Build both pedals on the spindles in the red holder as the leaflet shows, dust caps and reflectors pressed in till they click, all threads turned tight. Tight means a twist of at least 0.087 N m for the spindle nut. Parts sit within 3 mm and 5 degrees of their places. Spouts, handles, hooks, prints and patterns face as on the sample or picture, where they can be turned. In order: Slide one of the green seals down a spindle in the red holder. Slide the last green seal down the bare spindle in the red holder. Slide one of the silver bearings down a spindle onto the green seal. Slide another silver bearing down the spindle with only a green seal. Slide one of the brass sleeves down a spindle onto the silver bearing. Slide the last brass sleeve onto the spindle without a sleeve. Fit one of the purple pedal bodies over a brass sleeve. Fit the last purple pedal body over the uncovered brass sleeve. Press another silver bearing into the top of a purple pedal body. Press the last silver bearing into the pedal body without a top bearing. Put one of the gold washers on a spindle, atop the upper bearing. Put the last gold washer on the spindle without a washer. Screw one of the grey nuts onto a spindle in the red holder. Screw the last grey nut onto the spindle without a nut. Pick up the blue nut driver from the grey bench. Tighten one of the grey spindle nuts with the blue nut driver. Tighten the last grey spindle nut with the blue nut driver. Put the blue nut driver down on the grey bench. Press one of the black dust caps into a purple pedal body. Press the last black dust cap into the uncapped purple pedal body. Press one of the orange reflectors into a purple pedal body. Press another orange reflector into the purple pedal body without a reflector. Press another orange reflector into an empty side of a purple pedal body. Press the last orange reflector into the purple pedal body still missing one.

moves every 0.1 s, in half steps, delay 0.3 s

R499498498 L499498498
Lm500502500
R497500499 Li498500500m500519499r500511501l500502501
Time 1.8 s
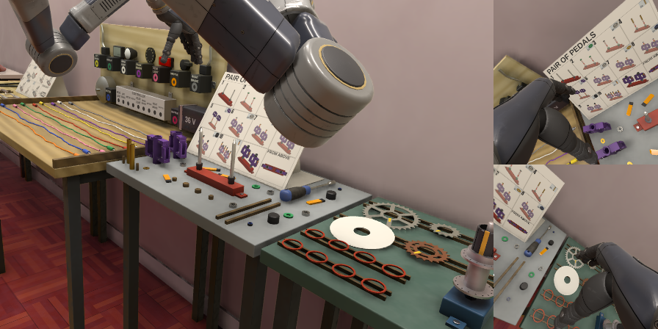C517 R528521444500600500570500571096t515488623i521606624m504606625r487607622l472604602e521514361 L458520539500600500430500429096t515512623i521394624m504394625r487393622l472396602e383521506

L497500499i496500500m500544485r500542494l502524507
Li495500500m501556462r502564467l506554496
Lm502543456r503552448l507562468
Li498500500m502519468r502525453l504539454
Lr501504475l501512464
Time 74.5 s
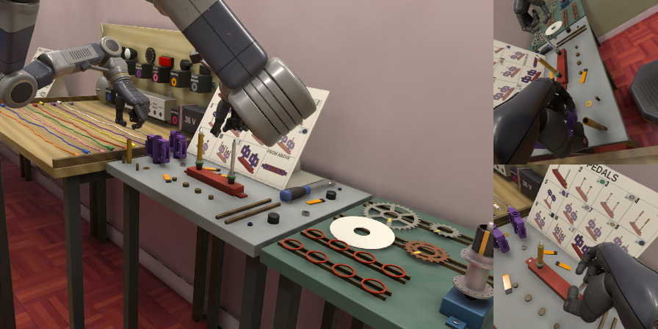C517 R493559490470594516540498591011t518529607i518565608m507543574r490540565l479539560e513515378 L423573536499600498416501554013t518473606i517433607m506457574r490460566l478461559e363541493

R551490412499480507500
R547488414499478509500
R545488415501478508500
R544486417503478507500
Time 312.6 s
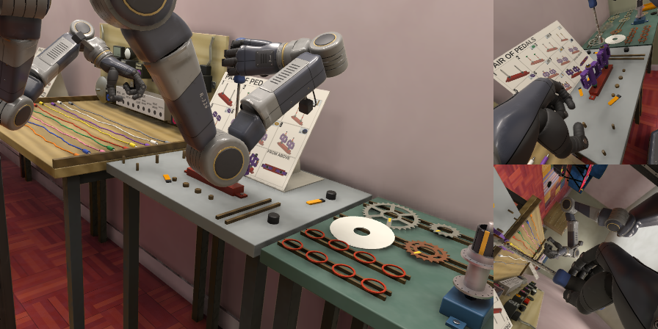C517 R499519495468516593406505466023t516526624i523563625m505566625r488566621l473563609e492553425 L421553538521593471402520495014t518473606i517433608m506456574r490460566l479461560e357556500

hold
hold
hold
R498500496
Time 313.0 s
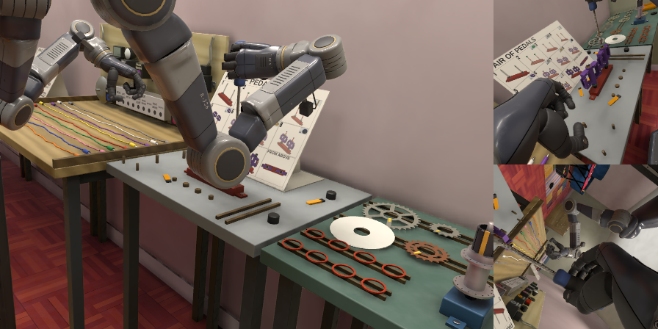C517 R499522495468517593406506466023t516526624i523563625m505566625r488566621l473563609e493554423 L421553538521593471402520495014t518473606i517433608m506456574r490460566l479461560e357556500

Re504500490
R500504496501500502500
R500508494e503502486
R498508496e503502486
R499506498e504500490
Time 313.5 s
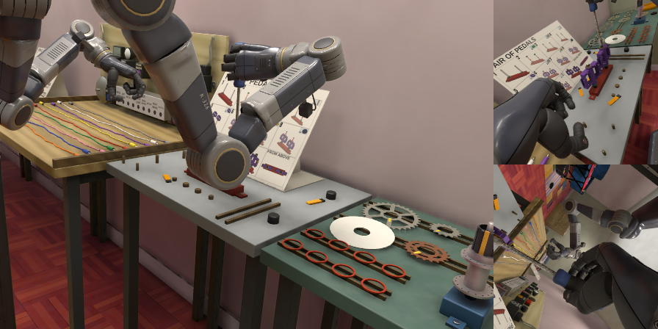C517 R499522495468516593406506467023t516526624i523563625m505566625r488566621l473563609e493554422 L421553538521593471402520496014t518473606i517433608m506456574r490460566l479461560e357556500

hold
hold
R499502498
Rl502498500
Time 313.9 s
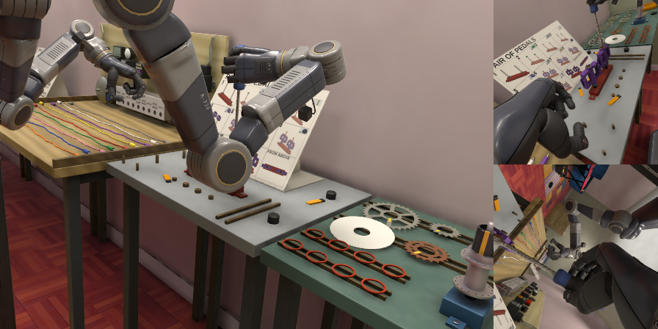C517 R499523495468516593406506466023t516526624i523563625m505566625r488566621l473563609e494554419 L421553537521593471402520495014t518473606i517433608m506456574r490460566l479461560e357556500

R499502498501502502500
R502502495502514504500e485512480
R504502490503528507500
R504504488506534508500e453528465
R503504490506532508500e450524468
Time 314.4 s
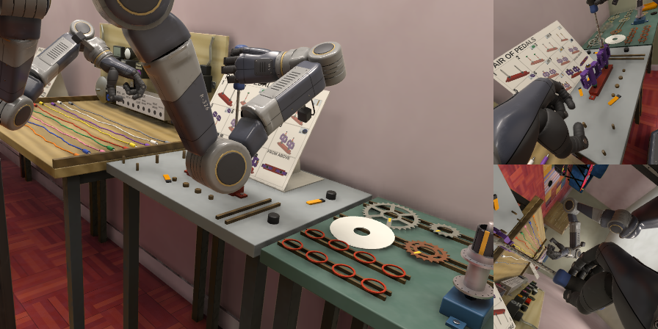C517 R499523495472515595404504471023t516526624i523563625m505566625r488566621l474563609e492555417 L421553538521593471402520495014t518473606i517433608m506456574r490460566l479461560e357556500

R500502494502520506500
hold
hold
hold
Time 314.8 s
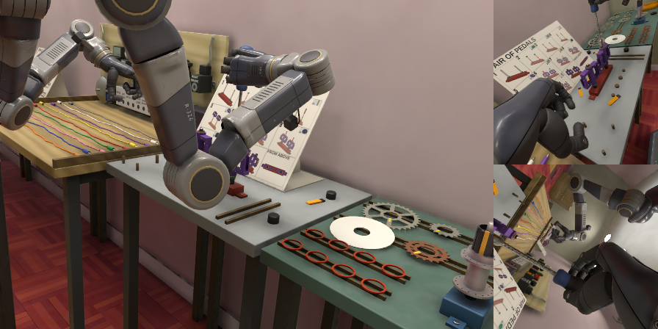C517 R500523493491510599400499491023t516526624i523562625m505566625r488566621l474563609e483560411 L421553537521593471402520496014t518473606i517433608m506456574r490460566l479461560e357556500

R493500505495514498500
R487498510490530496500l500499499
R484498513487534495500
R486498514488532496500
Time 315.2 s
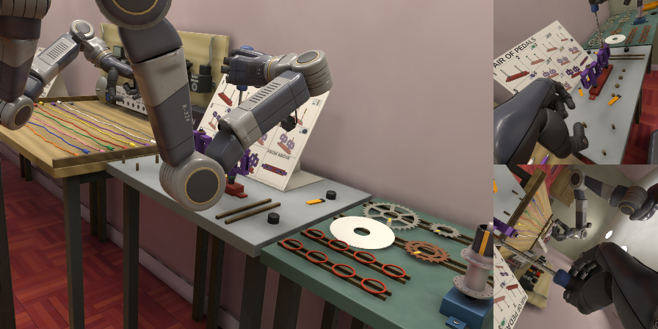C517 R501523494496512599400500496023t516526624i523562625m505566625r488566621l474563609e482560411 L422553538521593471402520495014t518473606i517433608m506456574r490460566l479461560e357556500

R492500507493520499500
R498500501497508499500
hold
hold
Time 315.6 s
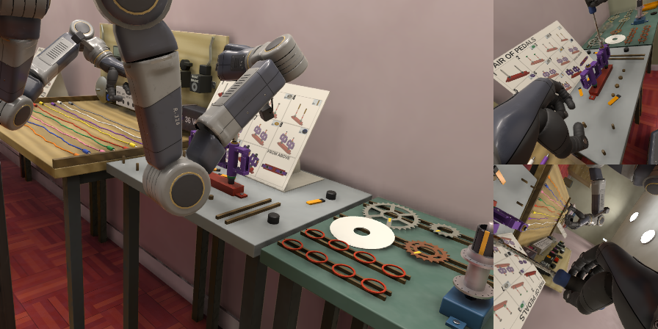C517 R499523497517520597402503517023t516526624i523562625m505566625r488566621l474563608e476562410 L421553538521593471402520495014t518473606i517433608m506456574r490460566l479461560e357556500

R496502502497514499500
R492502507492528497500
R489502509490534497500
R492500507492532497500
